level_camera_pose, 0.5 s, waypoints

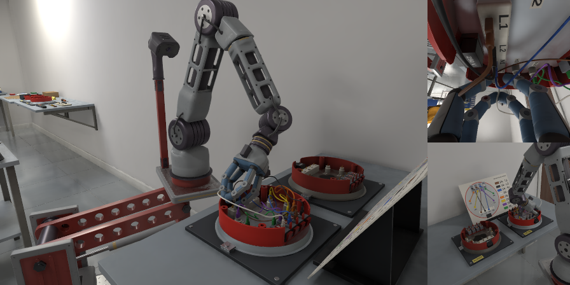R 38 336 662, -53 69 -50, 68 -1 -73, 15, tips 18 -16 147, 18 15 146, -18 4 146, -18 -5 146. Base. Camera 414, -1 27 96, 100 2 0
R510584416447569450568499427015t500500500i500500500m500500500r500500500 B500500500

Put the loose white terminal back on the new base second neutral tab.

R510582416487576436587478456015m500452452r500548454
